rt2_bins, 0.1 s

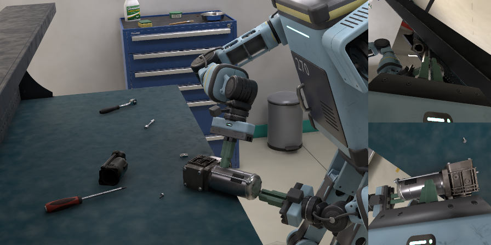R 372 83 85, 31 31 -90, 72 -69 2, 0. L 274 132 -1, 71 -70 2, 66 66 -36, 7. Base. Camera 655 1385 697, -13 -93 -34, -99 15 -5

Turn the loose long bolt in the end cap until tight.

0 128 128 128 128 128 128 255 128 127 128 107 148 127 205 128 128 128
